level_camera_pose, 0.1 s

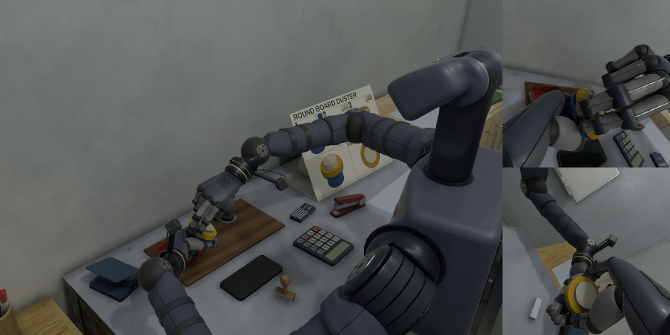R -102 708 936, -48 86 -18, -37 -38 -84, 60, tips 15 10 125, 24 85 126, 6 86 125, -10 41 58, -21 40 52. L -81 758 950, 81 32 49, 54 -8 -84, 0, tips 16 -47 120, 24 -56 122, 5 -41 117, -10 -44 56, -22 -42 51. Camera 1678, 1 50 86, 100 -1 0
R474677484452586482463462416060t500500500i500500500m500500500r500500500l500500500 L480690487581532549554492416000t500500500i500500500m500500500r500500500l500500500

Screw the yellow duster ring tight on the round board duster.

R474677484452586481447454429046t503544488i498477497m500477495r499501498 L480689488578532554558495419000t499482492i498509497m500505497r500501500
